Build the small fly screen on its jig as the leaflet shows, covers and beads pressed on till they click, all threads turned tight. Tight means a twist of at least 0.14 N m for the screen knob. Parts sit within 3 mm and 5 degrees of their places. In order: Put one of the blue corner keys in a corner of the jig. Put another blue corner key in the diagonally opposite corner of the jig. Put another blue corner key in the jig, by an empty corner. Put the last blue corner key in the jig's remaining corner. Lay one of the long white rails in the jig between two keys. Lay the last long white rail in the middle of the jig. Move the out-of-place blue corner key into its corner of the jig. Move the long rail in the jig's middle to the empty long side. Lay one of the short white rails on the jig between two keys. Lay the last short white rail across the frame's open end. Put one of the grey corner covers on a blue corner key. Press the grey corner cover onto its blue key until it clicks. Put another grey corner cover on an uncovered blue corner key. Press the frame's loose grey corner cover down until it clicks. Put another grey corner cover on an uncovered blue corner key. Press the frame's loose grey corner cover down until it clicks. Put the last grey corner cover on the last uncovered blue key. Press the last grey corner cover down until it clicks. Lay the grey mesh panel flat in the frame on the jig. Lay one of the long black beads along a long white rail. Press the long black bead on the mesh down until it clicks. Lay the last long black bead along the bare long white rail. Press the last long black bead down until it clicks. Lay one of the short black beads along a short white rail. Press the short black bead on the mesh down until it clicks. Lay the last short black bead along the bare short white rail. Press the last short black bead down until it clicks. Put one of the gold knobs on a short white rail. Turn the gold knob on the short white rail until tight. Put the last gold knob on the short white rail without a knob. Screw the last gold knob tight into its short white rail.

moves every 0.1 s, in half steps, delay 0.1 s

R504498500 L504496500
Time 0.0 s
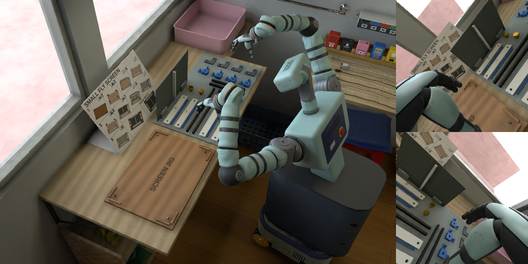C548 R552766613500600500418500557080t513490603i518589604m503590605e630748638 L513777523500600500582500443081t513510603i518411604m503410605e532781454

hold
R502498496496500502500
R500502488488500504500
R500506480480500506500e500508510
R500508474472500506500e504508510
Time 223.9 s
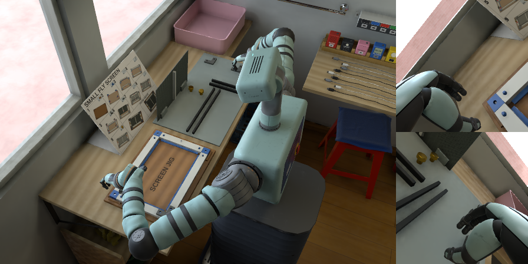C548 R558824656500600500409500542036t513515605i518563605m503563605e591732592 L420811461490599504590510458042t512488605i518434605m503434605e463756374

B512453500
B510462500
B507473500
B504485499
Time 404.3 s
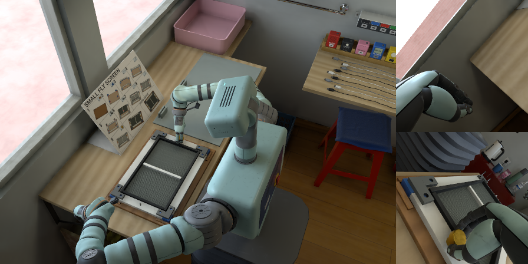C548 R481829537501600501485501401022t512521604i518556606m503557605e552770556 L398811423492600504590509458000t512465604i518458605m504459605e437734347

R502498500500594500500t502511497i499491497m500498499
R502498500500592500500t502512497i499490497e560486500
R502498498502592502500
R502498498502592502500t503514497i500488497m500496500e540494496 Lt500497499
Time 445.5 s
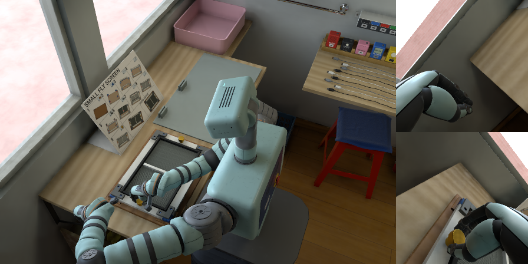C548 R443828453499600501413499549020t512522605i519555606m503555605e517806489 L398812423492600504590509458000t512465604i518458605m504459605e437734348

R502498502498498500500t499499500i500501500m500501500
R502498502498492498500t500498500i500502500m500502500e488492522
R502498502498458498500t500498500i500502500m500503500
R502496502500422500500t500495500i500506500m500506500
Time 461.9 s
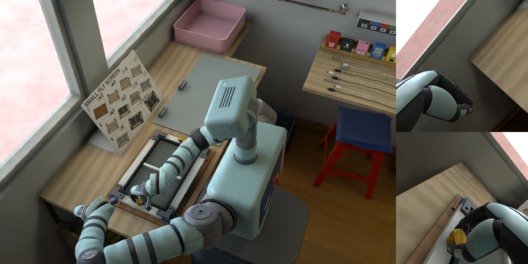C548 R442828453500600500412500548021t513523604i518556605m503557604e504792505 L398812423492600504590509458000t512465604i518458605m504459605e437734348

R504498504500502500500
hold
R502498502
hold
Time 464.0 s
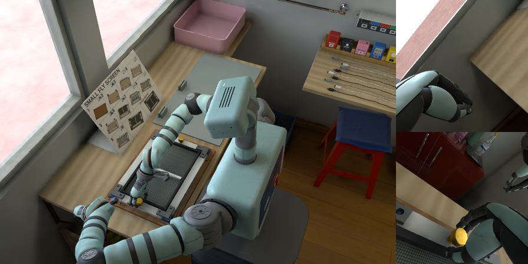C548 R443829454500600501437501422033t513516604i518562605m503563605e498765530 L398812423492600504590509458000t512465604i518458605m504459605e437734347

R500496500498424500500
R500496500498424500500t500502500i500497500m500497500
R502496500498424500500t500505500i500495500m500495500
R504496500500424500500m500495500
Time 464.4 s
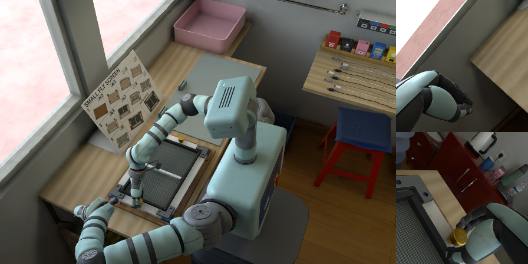C548 R443829454500600500490500401033t513516604i518562605m503562605e494765524 L398812423492600504590509458000t512465604i518458605m504459605e437734347

R504496500500424502500t499504500i500495500m500495500
R502496500500430502500t499503500i499500500
R502496500500456500500i500497499m500499499
R504496502502490500500t501508498i500494498m500499499
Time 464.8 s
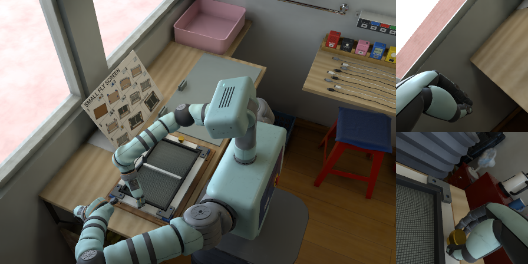C548 R443829454500600499544499410024t513521604i518558606m503557605e489767512 L398812423492600504590509458000t512465604i518458605m504459605e437734347

R504498502502532500500t501511497i500491498m500498499
R504498502500562500500i499493498
R504496504500574500500t501512497i499491498m500495499
R504498502500576500500t502513497i499490498e526490556
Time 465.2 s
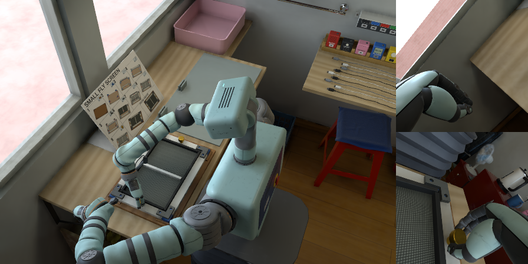C548 R443829454500600500535500406021t512523604i518557605m503557605e491767516 L398812423492600504590509458000t512465604i518458605m504459605e437734347

R502496500500576500500
R502496502500576500500
R502498502498578502500
R504498502498576502500e508484520
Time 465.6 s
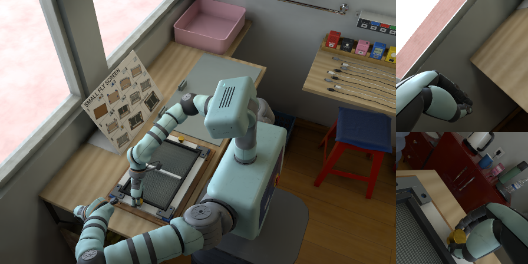C548 R443829454500600501472501404020t513523604i518557605m503556605e495763527 L398812423492600504590509458000t512465604i518458605m504459605e437734347

R504498500500576500500
R504498500500576500500
R502498502498576502500t502511497
R502498502500576502500
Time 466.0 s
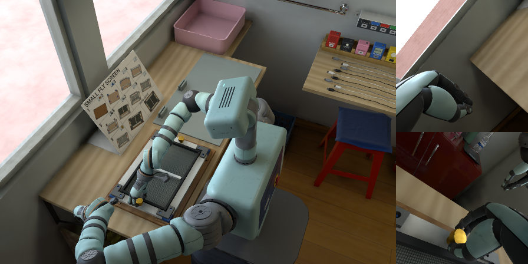C548 R443829454501600500424501435020t513523604i518557605m503556605e498764530 L398812423492600504590509458000t512465604i518458605m504459605e437734347

R502498502500578500500t501510497i499491498m501496499
R502498500500578500500
R502498502502576500500
R502498502502576500500m500497499
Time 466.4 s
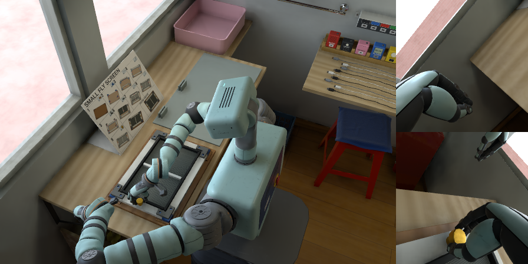C548 R443829454500600499401500488021t513523604i518557606m503556605e500776523 L398812423492600504590509458000t512465604i518458605m504459605e437734347

R502498500500576500500
R502496502500570502500
R504496502502544502500
R504498502502516500500
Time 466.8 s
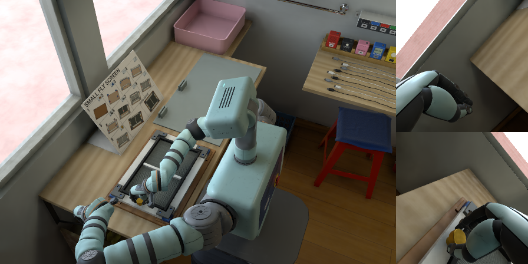C548 R442828454500600499409500542021t513522604i518556606m503556605e500787510 L398812423492600504590509458000t512465604i518458605m504459605e437734348

hold
hold
Rt501506499i500496499m500499500
Rt499500500i500499500m500499500
R502496502500498500500t500499500i500501500m500501500
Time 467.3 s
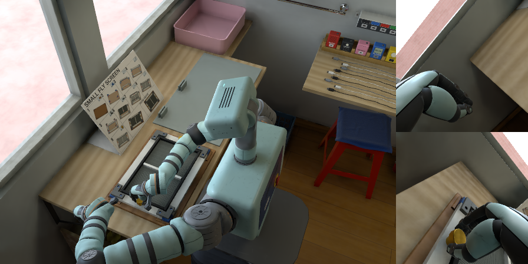C548 R443829454500600500413500549021t513522604i518556606m503556605e501788508 L398812423492600504590509458000t512465604i518458605m504459605e437734348

R504498502500492500500t500498500i500502500m500502500
R504498502500466500500t500498500i500502500m500503500e492472536
R504496502500440500500t500498500i500503500m500503500
R504496502500426500500t500495500i500505500m500505500
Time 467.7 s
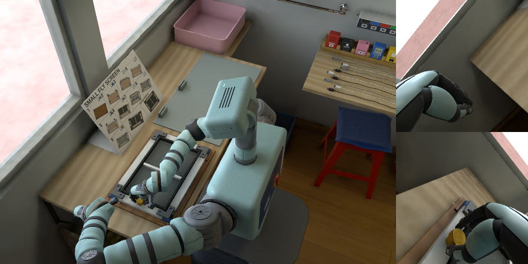C548 R443829454500600500405500532026t513519604i518559606m503558605e500786511 L398812423492600504590509458000t512465604i518458605m504459605e437734348

R502498502498424500500t500497500e500450562
R502496500498422500500
R502496500500422500500
R504496500498424500500
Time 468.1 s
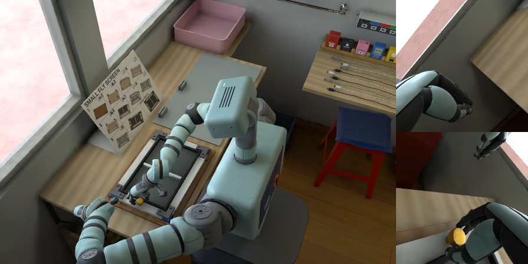C548 R443829454500600501403500476034t513516604i518563606m503562605e500775524 L398812423492600504590509458000t512465604i518458605m504459605e437734348

R504496502498424500500
R502496502498422500500i500499500
R502496502498422500500
R500496502500424500500
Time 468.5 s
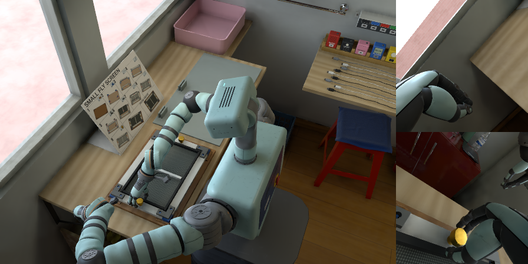C548 R443829454500600501432500426034t513516604i518563606m503563605e498764530 L398812423492600504590509458000t512465604i518458605m504459605e437734347

R498494502500426500500
R500494500498426500500
R504496500498424500500t500503500i500496500m500497500
R504496500498422500500t500505500i500493500m500495500 Lt501497499
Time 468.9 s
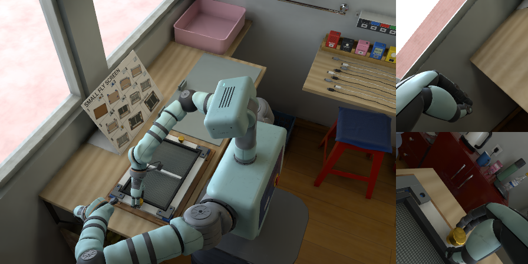C548 R443829454500600501475501403034t513516604i518562606m503563605e493759527 L398812423492600504590509458000t512465604i518458605m504459605e437734347

R502496500500422500500t500505500m500495500
R502496500500424500500t500504500i500499499m500495500
R502496500500430500500t500501500i499496499m500499500
R504498502502456502500t500505499i499493498m500499499
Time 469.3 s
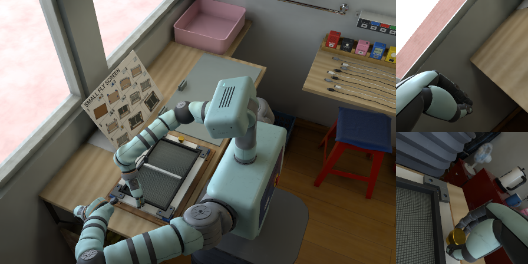C548 R443829454500600499539499408024t513521605i518559606m503557606e489765515 L398812423492600504590509458000t512465604i518458605m504459605e437734347

R504496502502490502500t501510497i499489497m501498498
R504496504500528500500t501514496i500488497m501496498
R504496502500556500500e518496548
R504496502500568500500
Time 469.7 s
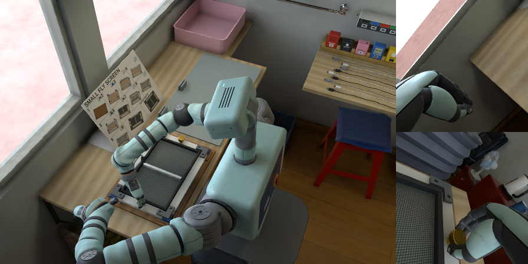C548 R443829454500600500537500407021t512523604i518557605m504556604e488765513 L398812423492600504590509458000t512465604i518458605m504459605e437734348

R504496502500572500500m500496499
R504496502500572500500
R502498502500570500500t503513497
R502498502500570500500e502456526
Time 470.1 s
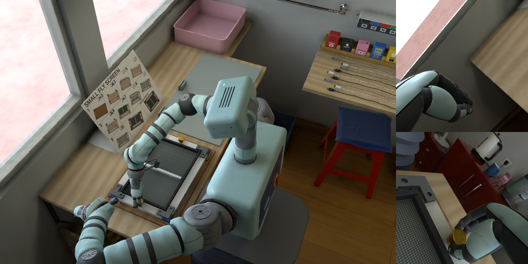C548 R443829454500600501485501401021t512523604i519556605m504556604e493762524 L398812423492600504590509458000t512465604i518458605m504459605e437734347

R504496502500570502500
R506496502498570500500
R506498502498570500500
R504498502498570500500
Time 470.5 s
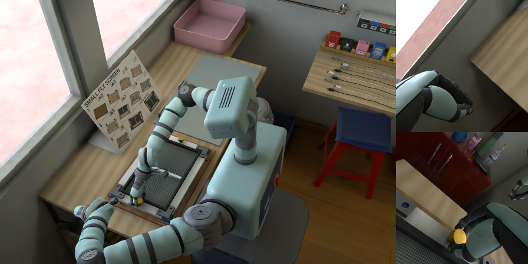C548 R443829454501600501438501422020t512523604i519557605m504556605e493754528 L398812423492600504590509458000t512465604i518458605m504459605e437734347

R504496502498570502500
R504496500500570502500
R502496500500570502500t503512496i498488497
R502496500500570502500
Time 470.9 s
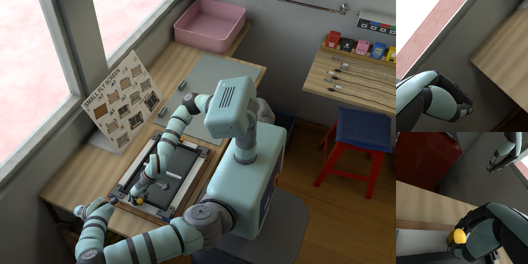C548 R443829454500600500407500464021t513523604i519557605m504556605e497765528 L398812423492600504590509458000t512465604i518458605m504459605e437734347

R502496500500570502500
R502496500500570500500
R504496502500570500500
R504496500500570500500e494534444
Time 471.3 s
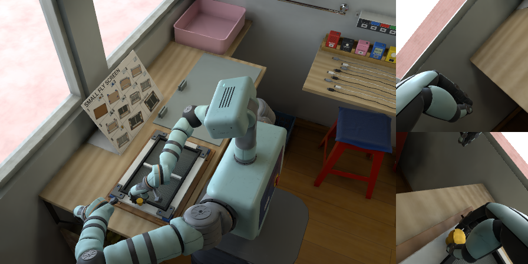C548 R443829454500600499401500516021t514522604i517556606m504555604e497775520 L398812423492600504590509458000t512465604i518458605m504459605e437734347

R502496500502570500500
R502496500502568502500
R504496500500564502500
R504496500500540500500
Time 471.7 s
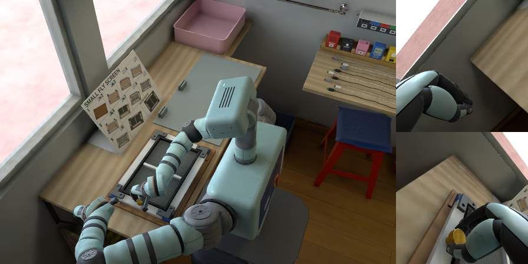C548 R443829454500600499423500563021t514522604i517556606m504555604e497783507 L398812423492600504590509458000t512465604i518458605m504459605e437734348

hold
R502496502
hold
hold
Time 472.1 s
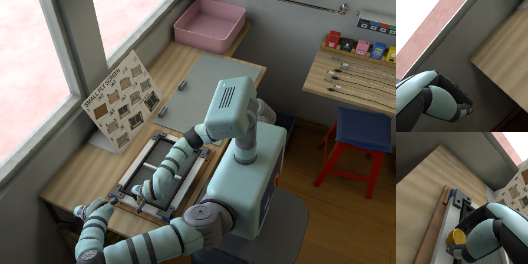C548 R443829454500600500430500572021t514522604i517556606m504555604e497787502 L398812423492600504590509458000t512465604i518458605m504459605e437734348

Ri500489497m500498500
hold
R502494502
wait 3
Re518524486
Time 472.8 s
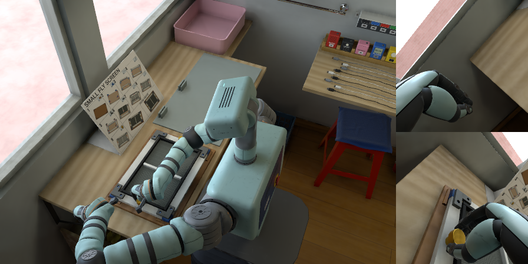C548 R443829454500600500430500572021t514522604i518556606m504555605e497786502 L398812423492600504590509458000t512465604i518458605m504459605e437734348

R502494500e540552468 Lt500497499
Rt501513497i499490497e546558458
R504496500e546550454
Re542540454
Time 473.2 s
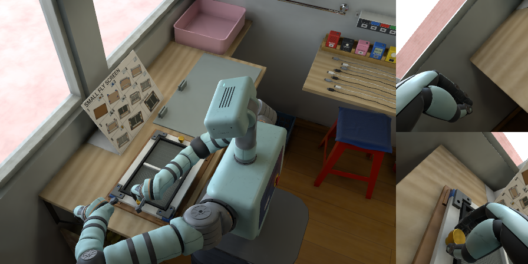C548 R442828454500600499430501572021t514522604i518556606m504555605e504795496 L398812423492600504590509458000t512465604i518458605m504459605e437734348

Rt500512497i499491497m500499499
Rt500511497
R502496502
Rt501512497m500498499
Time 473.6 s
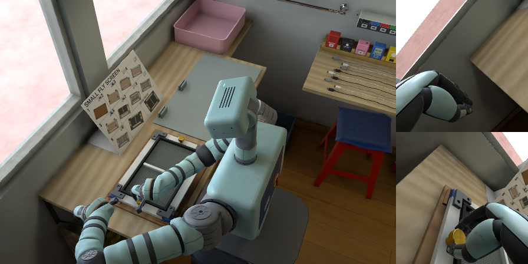C548 R443829454500600500430500572021t513522604i518556605m503555605e510801490 L398812423492600504590509458000t512465604i518458605m504459605e437734348

Rt501514496i500489497
Rt501509498i500493498
Rt500502500i500498500m500499500
Rt500499500i499501500m500501500
Rt500499500i499502500m500502500e492494510
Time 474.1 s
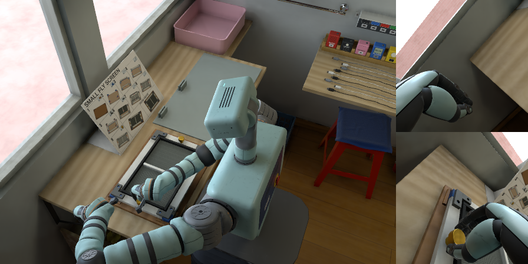C548 R443829454500600500430500572022t513521604i518557606m503555605e510801490 L398812423492600504590509458000t512465604i518458605m504459605e437734348

R504496502500488502500t500498500i500502500m500503500
R504496502500454500500t500498500i500502500m500503500
R504496502500424500500t500495500i500505500m500505501e474450608
R504498502500414500500t500496500
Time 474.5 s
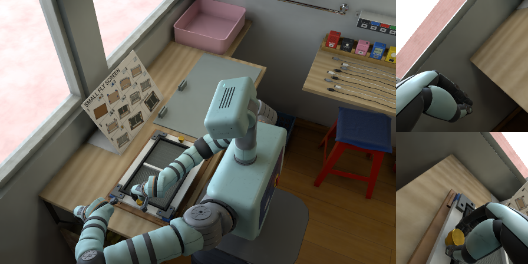C548 R443828454499600500420499560027t513519604i518559606m503558605e508798498 L398812423492600504590509458000t512465604i518458605m504459605e437734348

R504498502498412500500t500498500m500503500e490448594
R504496500498412498500m500502500
R504496500500410498500
R502496500498410500500
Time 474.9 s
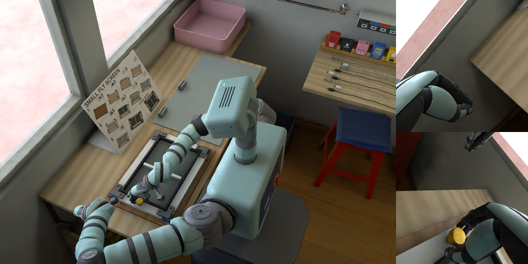C548 R443829454500600501400500491034t513516604i518563606m503562605e505787519 L398812423492600504590509458000t512465604i518458605m504459605e437734348

R502496502498410500500
R502496502498412500500
R502496502498412498500
R500496502498412500500
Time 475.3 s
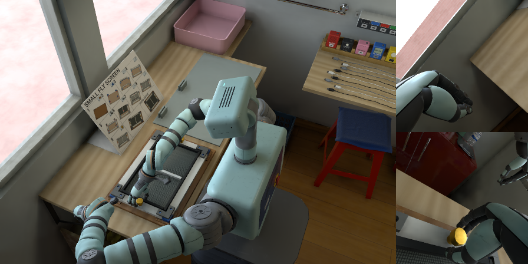C548 R443829454500600501428501430034t513516604i518563606m503563605e502774529 L398812423492600504590509458000t512465604i518458605m504459605e437734347

R498494502498414500500
R500494500500414500500
R502494498498412500500t500504500i500495500m500496500
R502496500498412500500t500505500i500494500m500495500
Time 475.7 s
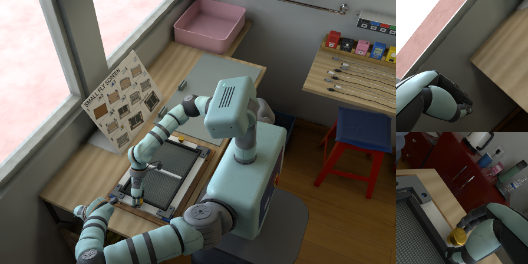C548 R443829455500600501486501401034t513516604i518563606m503563605e496767527 L398812423492600504590509458000t512465604i518458605m504459605e437734347

R502496500500410500500t499505500i500493500m500495500
R504496500500412500500t499505500i500498499m500495500
R504496500500424500500t500501500i500496499m500499500
R504496502500458502500t500504499i500494499m500499499
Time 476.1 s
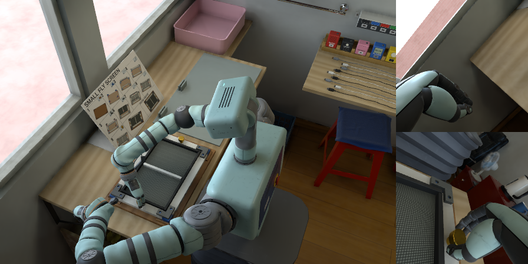C548 R443828454500600499550499413024t513521605i518558606m503557606e489768513 L398812423492600504590509458000t512465604i518458605m504459605e437734347

R504496502502498502500t501510497i500491498m500497498
R504498502502542500500t501514496i500490497m500496498
R504498502500576500500
R504496504500588500500t502514496i499489497m501495499
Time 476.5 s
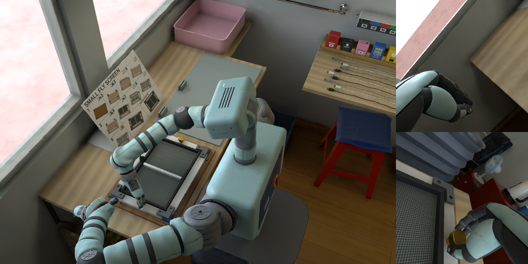C548 R443829454500600500540500409021t512522604i518556605m503557605e489768511 L398812423492600504590509458000t512465604i518458605m504459605e437734348

R502496502498588500500e532494564
R502498502498588500500
R502498502500590500500
R504498502500590500500e514482532
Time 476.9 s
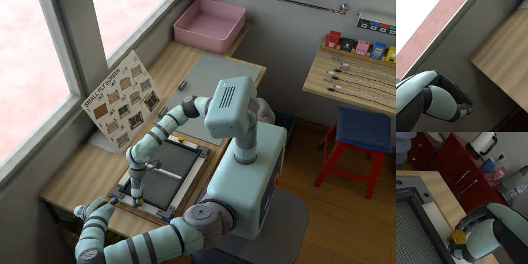C548 R443829454500600501475501403021t512523604i518557605m504557605e496767525 L398811423492600504590509458000t512465604i518458605m504459605e437734347

R504498502498588500500
R504498502498588500500
R504498502498588502500
R502498502498590502500
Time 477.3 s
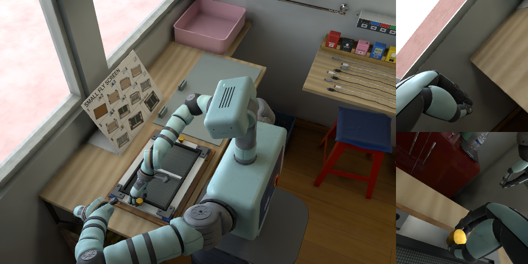C548 R443828454501600500426501432021t512523604i518557605m504557605e499767530 L398812423492600504590509458000t512465604i518458605m504459605e437734348

R502498502500590502500
R502498502500590502500
R502498502500590502500
R502498502500588500500
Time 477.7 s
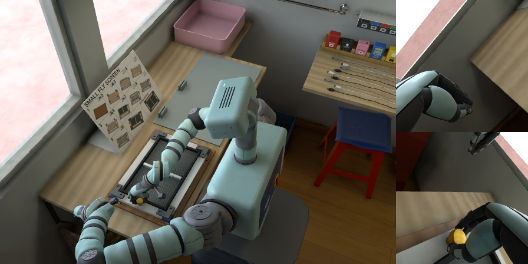C548 R443829454500600499400500493021t513523604i518557605m504556605e502780522 L398812423492600504590509458000t512465604i518458605m504459605e437734348

R502498502502588500500
R502498502502588500500
R504498502502576502500
R504498502502542502500e510522446
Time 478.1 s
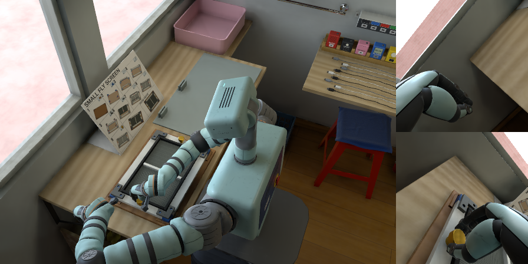C548 R443829454500600499418501557021t513522604i518556605m504556605e504794503 L398812423492600504590509458000t512465604i518458605m504459605e437734348

hold
hold
R504498504500500500500
hold
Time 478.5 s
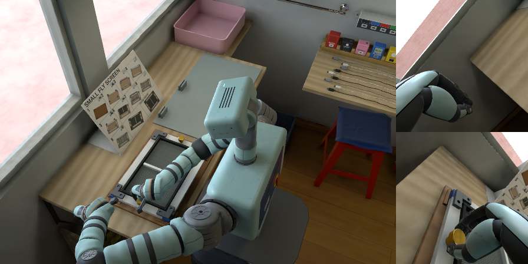C548 R443829454500600500430500571021t513522604i518556605m504556605e506797496 L398812423492600504590509458000t512465604i518458605m504459605e436734348

R502496500
hold
hold
hold
Rt501511497i499492498m500497499 Lt501497499
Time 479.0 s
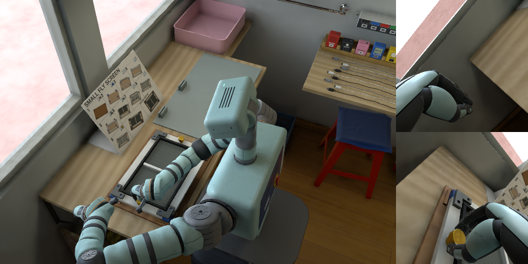C548 R443829454500600500430500571021t513522604i518556605m504556605e506797495 L398812423492600504590509458000t512465604i518458605m504459605e437734348

R504498502t500504499i500497499m500499499
Rt500499500i500501500m500501500
R504496502500492500500t500499500i500501500m500501500
R504496500500466500500t500498500i500502500m500502500
R504496500500438500500t500498500i500502500m500503500
R502496502500424500500t500496500i500505500m500505500e478442594
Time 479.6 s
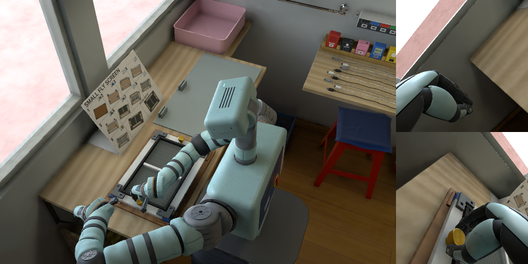C548 R443829454500600500418500558026t513520604i518559606m504558605e505795500 L398812423492600504590509458000t512465604i518458605m504459605e437734348

R502496502500420500500
R504496502500420500500i500503500m500503500
R504496500498420500500
R502496500498420500500e496444558
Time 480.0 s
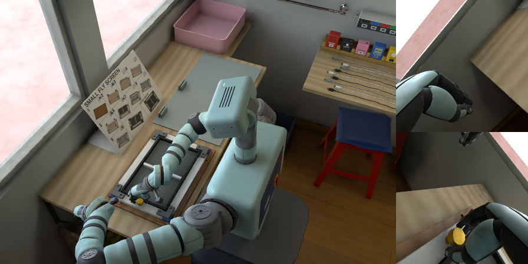C548 R443829454499600501400499501033t513517604i518563606m504562605e502784518 L398812423492600504590509458000t512465604i518458605m504459605e437734348

R502496500498420500500
R502496502498420500500
R502496502500420498500
R502496502500420498500
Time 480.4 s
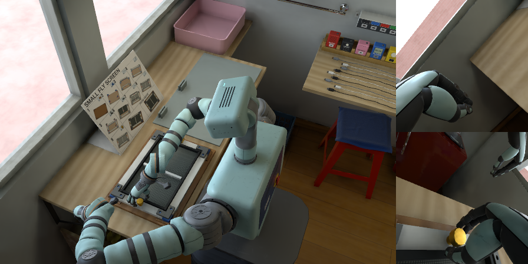C548 R443829454500600501417500444034t513516604i518563606m504563605e501772528 L398812423492600504590509458000t512465604i518458605m504459605e437734347

R502496502498422500500
R500494502498424500500e478472488
R498494500500422500500
R500496498498420500500
